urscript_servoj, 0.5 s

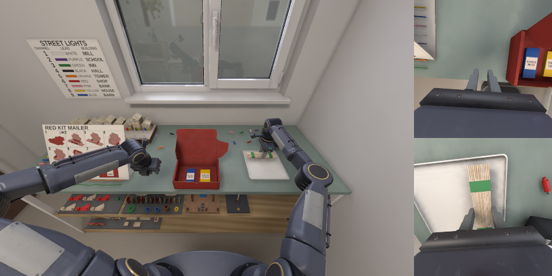R joints 29 73 70 39 -84 94 -83, 654 -346 773, 0 0 -100, 100 -1 0, 38. L joints 56 32 70 112 -65 58 41, 470 261 846, 30 -1 -95, -1 -100 0, 20. Torso joints 388. Base. Head 0 40. Camera 59 -1 1411, 76 0 -65, 0 -100 0
servoj([0.5039, 1.2766, 1.2283, 0.6797, -1.4694, 1.6385, -1.4463]) # right
rq_move(167) # right
servoj([0.9758, 0.5655, 1.2193, 1.9491, -1.1418, 1.0121, 0.7180]) # left
rq_move(209) # left
set_torso([0.388])
set_base([0.000, 0.000, 0.0000])
set_head([-0.0012, 0.6997])

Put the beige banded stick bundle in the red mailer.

servoj([0.5602, 1.1340, 1.3009, 1.0486, -1.3813, 1.7174, -1.1560]) # right
rq_move(255) # right
